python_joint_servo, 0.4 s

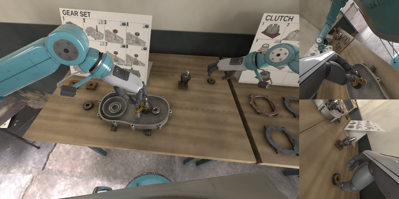R joints 76 76 -77 97 102 -37 -57, 547 -376 67, 35 -11 -93, 49 87 8, 47, tips 15 16 124, 24 78 125, 6 78 126. L joints 82 34 -69 117 94 -68 -23, 391 18 145, 3 -6 -100, 18 98 -5, 0, tips 15 -40 124, 24 -53 125, 6 -56 126. Torso joints 255. Base. Head -6 55. Camera 161 -8 478, 57 -6 -82, -11 -99 0
right.servo_j([1.319, 1.323, -1.348, 1.698, 1.783, -0.643, -0.988])
right.gripper.move(0.047)
right.move_thumb(0.015, 0.016, 0.124)
right.move_index(0.024, 0.078, 0.125)
right.move_middle(0.006, 0.078, 0.126)
left.servo_j([1.428, 0.594, -1.200, 2.035, 1.641, -1.189, -0.405])
left.gripper.move(0.000)
left.move_thumb(0.015, -0.040, 0.124)
left.move_index(0.024, -0.053, 0.125)
left.move_middle(0.006, -0.056, 0.126)
torso.move(0.255)
base.move(0.000, 0.000, 0.000)
head.move(-0.112, 0.963)

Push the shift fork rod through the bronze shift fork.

right.move_index(0.023, 0.078, 0.125)
left.servo_j([1.415, 0.596, -1.207, 2.034, 1.630, -1.181, -0.412])
left.move_thumb(0.013, -0.047, 0.122)
left.move_index(0.023, -0.052, 0.125)
left.move_middle(0.006, -0.050, 0.123)
head.move(-0.110, 0.962)
